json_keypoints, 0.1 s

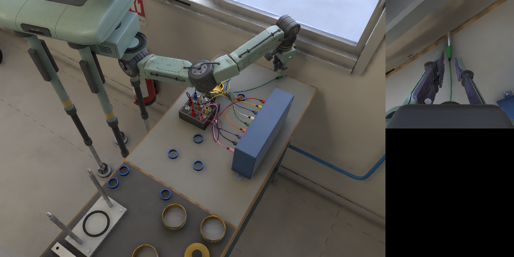R 836 173 965, 7 14 -99, 69 -73 -5, 21. Base. Camera 808 -895 1963, -20 54 -82, 95 31 -3
{"arm": {"points": [827.7, 156.6, 1083.5, 821.6, 187.9, 965.9, 849.9, 157.9, 963.7]}, "base": [0.0, 0.0, 0.000]}

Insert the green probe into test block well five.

{"arm": {"points": [827.7, 158.3, 1065.6, 820.6, 188.4, 947.9, 849.5, 159.0, 945.8]}}
